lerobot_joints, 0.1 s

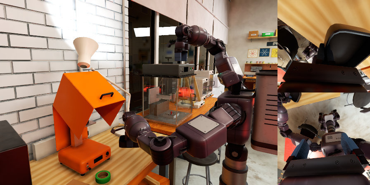R joints 154 37 -99 75 -26 100 -113, 382 74 642, 0 0 -100, 0 -100 0, 94. L joints 41 64 -32 99 -106 99 -111, 568 381 129, 1 0 -100, 58 -81 1, 4. Torso joints 309. Camera -58 1181 632, 56 -81 -17, -82 -57 0
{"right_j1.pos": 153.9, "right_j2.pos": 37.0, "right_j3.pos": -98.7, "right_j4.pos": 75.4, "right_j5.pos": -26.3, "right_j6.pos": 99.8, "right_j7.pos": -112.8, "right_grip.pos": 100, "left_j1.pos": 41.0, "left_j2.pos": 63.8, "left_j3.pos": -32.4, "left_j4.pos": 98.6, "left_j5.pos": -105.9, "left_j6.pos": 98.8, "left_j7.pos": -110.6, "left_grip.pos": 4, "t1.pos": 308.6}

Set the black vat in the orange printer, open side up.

{"right_j1.pos": 153.9, "right_j2.pos": 37.0, "right_j3.pos": -98.7, "right_j4.pos": 75.4, "right_j5.pos": -26.3, "right_j6.pos": 99.8, "right_j7.pos": -112.8, "right_grip.pos": 100, "left_j1.pos": 39.5, "left_j2.pos": 65.6, "left_j3.pos": -30.7, "left_j4.pos": 97.1, "left_j5.pos": -105.4, "left_j6.pos": 98.3, "left_j7.pos": -104.5, "left_grip.pos": 0, "t1.pos": 308.6}
